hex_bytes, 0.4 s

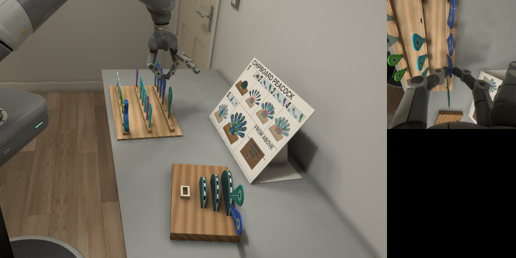R -55 537 1248, 12 99 3, 96 -12 27, 3, tips 0 -15 175, 30 125 157, 0 11 178, -30 125 157. Base. Camera 694, 6 53 85, 99 -11 0

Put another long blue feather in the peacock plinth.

7FB814729800800800FFF8008287ED8007D58178007A97D58007D5817800800800
